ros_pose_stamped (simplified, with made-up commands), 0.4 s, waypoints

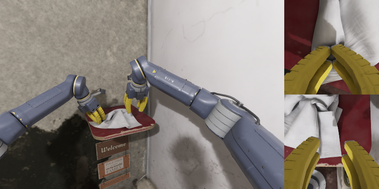R 782 -30 1296, 46 12 -88, 26 -97 1, 42. L 817 149 1223, 35 -31 -88, -67 -74 0, 0. Camera 113 -9 1536, 97 -9 -24, -9 -100 0
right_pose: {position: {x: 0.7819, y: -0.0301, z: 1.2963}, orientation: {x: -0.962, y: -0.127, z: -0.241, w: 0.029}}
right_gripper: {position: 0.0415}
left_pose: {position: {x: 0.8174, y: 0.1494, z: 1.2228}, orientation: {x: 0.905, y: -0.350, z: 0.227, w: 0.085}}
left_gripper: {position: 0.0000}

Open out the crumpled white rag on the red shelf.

right_pose: {position: {x: 0.7823, y: -0.0301, z: 1.2962}, orientation: {x: -0.962, y: -0.127, z: -0.241, w: 0.029}}
right_gripper: {position: 0.0405}
left_pose: {position: {x: 0.7998, y: 0.1806, z: 1.2208}, orientation: {x: 0.905, y: -0.348, z: 0.228, w: 0.086}}
left_gripper: {position: 0.0003}
